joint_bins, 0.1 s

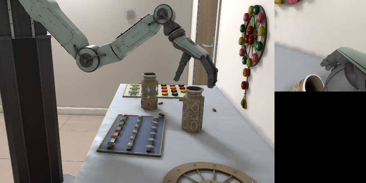R joints -46 37 89 -11 -91 15, 580 482 200, -1 -1 -100, 89 46 -1, 115, tips 19 -13 148, 27 125 149, 5 126 150, -16 126 145. Torso joints 645. Camera 1261 -188 431, -82 50 -29, 52 85 1

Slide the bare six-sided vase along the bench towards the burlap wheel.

128 128 128 128 128 128 255 128 128 128 128 128 128 128 128 128 128 128 128 128
